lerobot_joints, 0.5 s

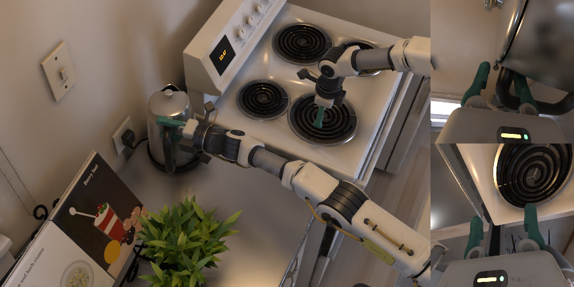R joints 7 26 -1 100 1 54 -8, 483 -237 124, 0 0 -100, 0 -100 0, 72. L joints -12 76 7 33 51 -28 -142, 813 59 204, 99 13 -4, -4 -4 -100, 41. Torso joints 726. Camera 280 748 1290, 29 -52 -80, -89 -46 -2
{"right_j1.pos": 7.2, "right_j2.pos": 26.2, "right_j3.pos": -0.9, "right_j4.pos": 99.5, "right_j5.pos": 0.5, "right_j6.pos": 54.2, "right_j7.pos": -8.3, "right_grip.pos": 100, "left_j1.pos": -12.3, "left_j2.pos": 75.7, "left_j3.pos": 7.3, "left_j4.pos": 32.7, "left_j5.pos": 51.2, "left_j6.pos": -28.2, "left_j7.pos": -142.3, "left_grip.pos": 57, "t1.pos": 725.9}

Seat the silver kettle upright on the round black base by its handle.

{"right_j1.pos": 7.2, "right_j2.pos": 25.8, "right_j3.pos": -0.9, "right_j4.pos": 99.6, "right_j5.pos": 0.5, "right_j6.pos": 54.5, "right_j7.pos": -8.2, "right_grip.pos": 100, "left_j1.pos": -12.0, "left_j2.pos": 53.6, "left_j3.pos": 8.9, "left_j4.pos": 72.5, "left_j5.pos": 38.3, "left_j6.pos": -42.4, "left_j7.pos": -124.5, "left_grip.pos": 77, "t1.pos": 724.1}
